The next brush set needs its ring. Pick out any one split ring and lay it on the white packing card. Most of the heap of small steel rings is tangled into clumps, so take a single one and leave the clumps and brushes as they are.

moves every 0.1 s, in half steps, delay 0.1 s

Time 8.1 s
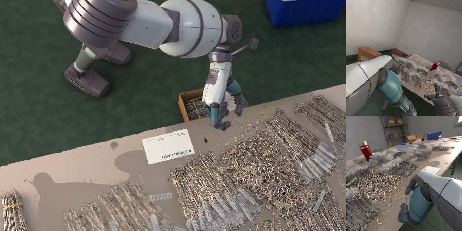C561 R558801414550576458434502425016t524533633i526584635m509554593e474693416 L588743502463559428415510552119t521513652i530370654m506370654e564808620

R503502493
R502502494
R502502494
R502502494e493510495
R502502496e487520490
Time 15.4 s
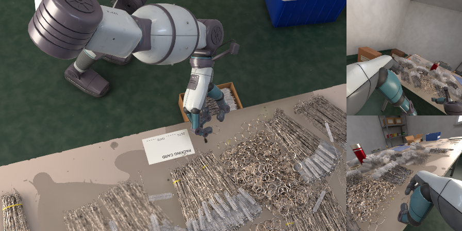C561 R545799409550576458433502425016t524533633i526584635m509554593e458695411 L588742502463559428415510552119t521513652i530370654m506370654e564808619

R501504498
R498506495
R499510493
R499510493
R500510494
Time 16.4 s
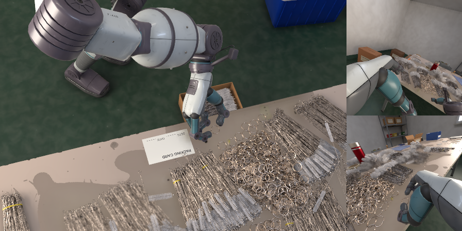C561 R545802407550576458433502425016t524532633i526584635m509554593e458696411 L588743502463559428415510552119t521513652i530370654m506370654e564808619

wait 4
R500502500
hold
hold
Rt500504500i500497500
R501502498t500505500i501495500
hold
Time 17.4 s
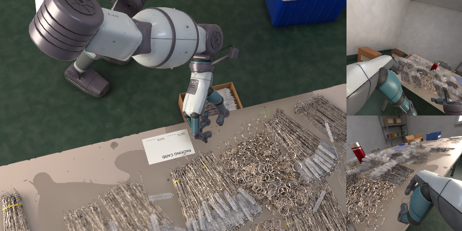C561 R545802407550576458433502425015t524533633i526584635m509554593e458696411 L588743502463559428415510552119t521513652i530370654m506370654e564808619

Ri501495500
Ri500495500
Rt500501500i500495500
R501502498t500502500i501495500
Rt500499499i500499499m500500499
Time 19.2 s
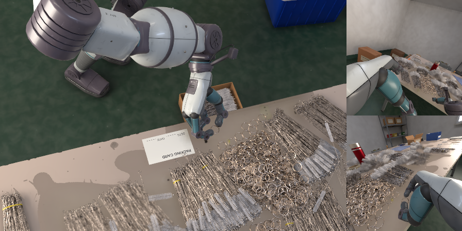C561 R544800406550576458433502425008t525537633i526575635m509554588e456695411 L588743501463559428415510552119t521513652i530370654m506370654e564808619

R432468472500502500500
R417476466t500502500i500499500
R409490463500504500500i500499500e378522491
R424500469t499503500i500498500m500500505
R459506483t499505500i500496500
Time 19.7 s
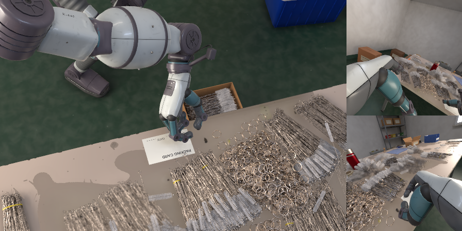C561 R524793398549576457432503427004t525539633i527573635m509554588e426696408 L588743502463559428415510552119t521513652i530370654m506370654e565808619

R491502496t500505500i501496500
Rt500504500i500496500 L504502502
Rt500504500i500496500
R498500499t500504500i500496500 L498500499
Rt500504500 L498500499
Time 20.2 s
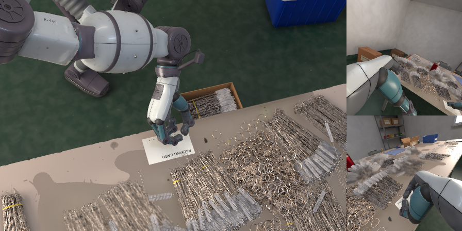C561 R521794397549576457432502427000t524545633i527568635m509554593e425697408 L588743502463559428415510552119t521513652i530370654m506370654e565808619

Rt500504500i500498500 L500500500
Rt500501500i500503500
R506492502t500496500i499506500
R510482506t500492500i499509500
R529478514t500489500i498511500
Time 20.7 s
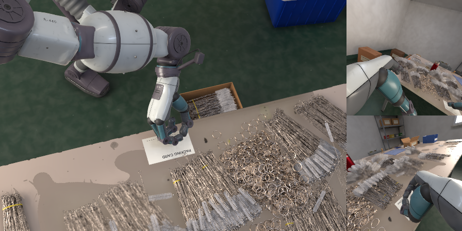C561 R522793397549576457432502427000t524546634i527570635m509554593e425696408 L588743502463559428415510552119t521513652i530370654m506370654e565808619

R547482524500498500500t500488502i498511500
R568496535t500491500i499508500
R578512541499498502500
R576524540i500502500
R563532535500498500500e589508509
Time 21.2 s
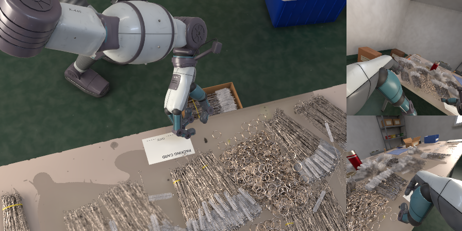C561 R534791404549576457433502426015t524533634i526583635m509554593e442691409 L588743501463559428415510552119t521513652i530370654m506370654e565808619

R540532523
R521528511 L498500499
R509518504
hold
R500500500
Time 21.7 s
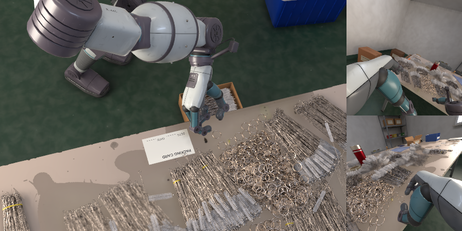C561 R544798409549576457433502426016t524533633i526584635m509554593e458694411 L588743501463559428415510552119t521513652i530370654m506370654e564808619

hold
L500500500
R501500498
R502502494
R504502491
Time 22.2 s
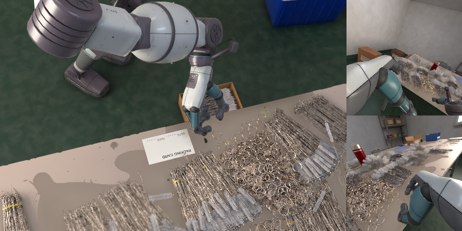C561 R544798409550576457433502426016t524533633i526584635m509554593e457694411 L588743501463559428415510552119t521513652i530370654m506370654e564808619

R505502489
R505502489
R505504489
R504504491
R504504491
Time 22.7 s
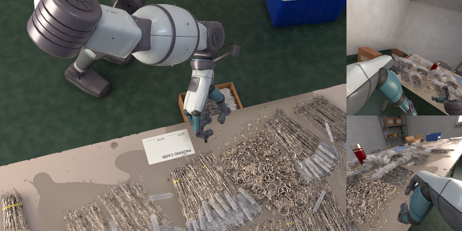C561 R545799407550576457433502426016t524533633i526584635m509554593e457694411 L588743501463559428415510552119t521513652i530370654m506370654e564808619

R502502490
R501502492
R500502494
R502504496
R500506496
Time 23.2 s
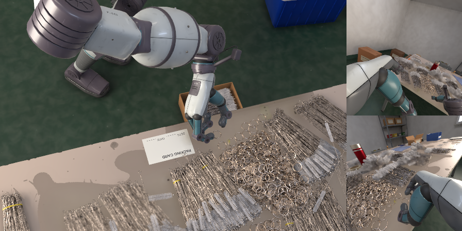C561 R546800404550576457433502426016t524533633i526584635m509554593e457694411 L588743501463559428415510552119t521513652i530370654m506370654e564808619

R500508496
R499510493
R499510493
R499510493
R499510493
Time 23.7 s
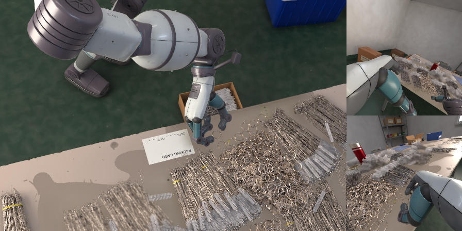C561 R546801403550576457433502426016t524533633i526584635m509554593e457695411 L588743501463559428415510552119t521513652i530370654m506370654e564808619

R500500500
hold
hold
hold
R499500502
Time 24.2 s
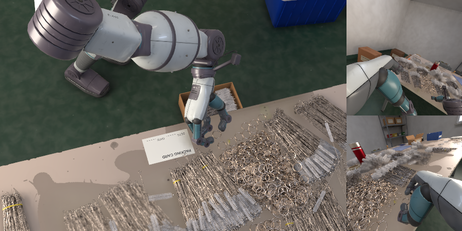C561 R546802403550576457433502426016t524532633i526583635m509554593e457695411 L588743501463559428415510552119t521513652i530370654m506370654e564808619

hold
hold
R500502500
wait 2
Rt500503500i500497500
Rt500505500i500495500
hold
Ri501495500
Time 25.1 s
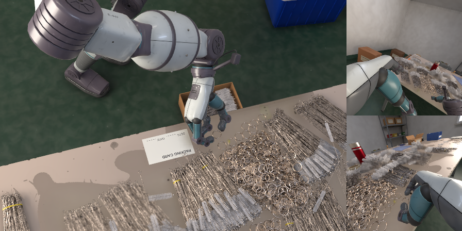C561 R546802403550576457433502426013t524535633i526581635m509554593e458695411 L588743501463559428415510552119t521513652i530370654m506370654e564808619

R500504500i501495500
Rt500501500i501495500
R501502498t499502500i500495500
Rt500499499i500499499m500500499
Rm500500497
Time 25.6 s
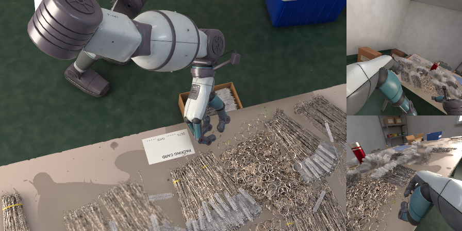C561 R546802403550576457433502426007t525537634i527575636m509554593e457695411 L588743502463559428415510552119t521513652i530370654m506370654e564808619

Rt500502499i501498499
Ri500498500m500500497
R500500500
hold
hold
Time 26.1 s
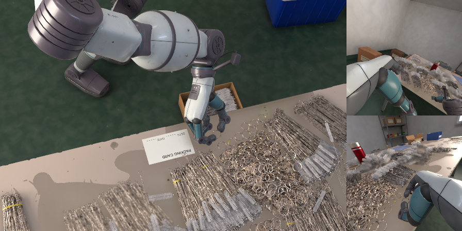C561 R546802403550576457433502426007t525537633i527575635m509554589e458695411 L588743502463559428415510552119t521513652i530370654m506370654e564808619

R500500500
R500496500
R500492500
R500488500
R496484498
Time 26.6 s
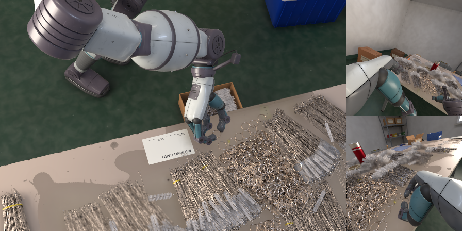C561 R546801403550576457433502426007t525537633i527574635m509554589e457695411 L588743501463559428415510552119t521513652i530370654m506370654e564808619

R491482496
R481482494
R469484491
R455488488
R444490483
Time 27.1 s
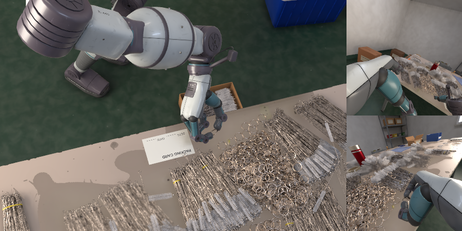C561 R541797401550576457433502426006t525538633i527574635m509554589e448692410 L588743501463559428415510552119t521513652i530370654m506370654e564808619

R436494482
R432496481e409516490
R430502480500500500500
R432508481
R440510484
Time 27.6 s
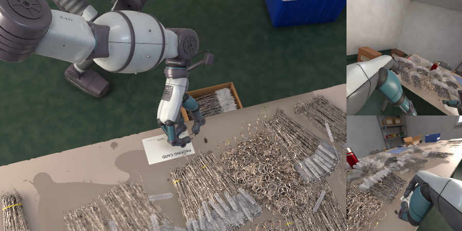C561 R526796397550576458433502425006t525538633i527574635m509554589e431695408 L588743502463559428415510552119t521513652i530370654m506370654e565809619

R445514486
R457516489
R471514492
R484510496
R494504498
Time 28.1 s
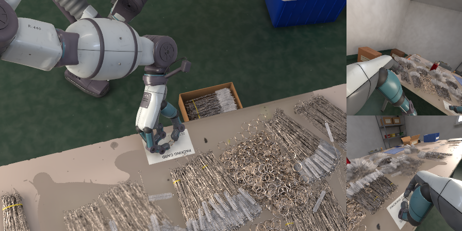C561 R514799394550576458434502425006t525538633i527574635m509554589e415701408 L588743501463559428415510552119t521513652i530370654m506370654e565808619

hold
hold
hold
R500502500
R500506500
R500510500
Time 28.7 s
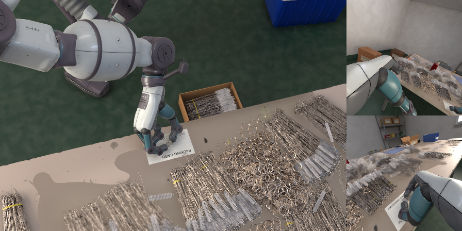C561 R513800394550576457433502425006t525538633i527574635m509554589e415701408 L588743501463559428415510552119t521513652i530370654m506370654e565808619

R500512500
R500512500
R500512500
R500510500
R500500500
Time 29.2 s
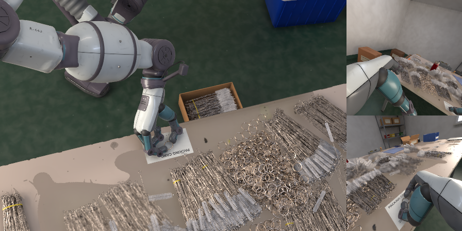C561 R513802394550575457433502425007t525537633i527575635m509554589e416701408 L588743502463559428415510552119t521513652i530370654m506370654e565808619

hold
hold
hold
hold
hold
Rt500501500
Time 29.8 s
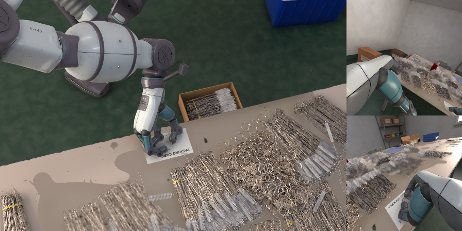C561 R513802394550576457433502425007t525537633i527575635m509554589e416701408 L588743502463559428415510552119t521513652i530370654m506370654e565808619

R500498500t500501500i500499500
Rt500499500i500501500
R500494500
R500486500499500497500t500498500i500502500
R497474501t500496500i499506500m500500502
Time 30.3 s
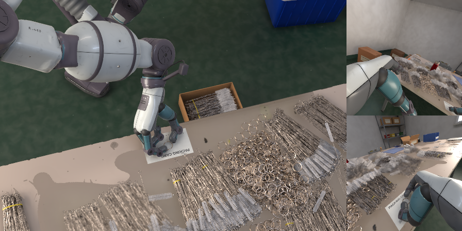C561 R513801394550576457433502425008t525536633i527575635m509554589e416701408 L588743501463559428415510552119t521513652i530370654m506370654e565808619

R491462507495500496500t500493500i499509500m500500503
R486450512494500493500t500491500i499511500
R477438523492500492500t499490502i498511500m500500502
R469430528493500491500t497490508i498511504
R462428534491500490500t497493507i498508505
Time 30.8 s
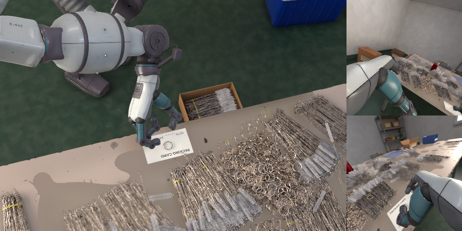C561 R509789397553571454434502425027t524525634i525589636m509554592e406703410 L588743501463559428415510552119t521513652i530370654m506370654e565808619

R459432535491500490500t499497503
R469446528492500492500t499499500
R480464518494500493500t499500499
R492482508t500500499
Rt502500499
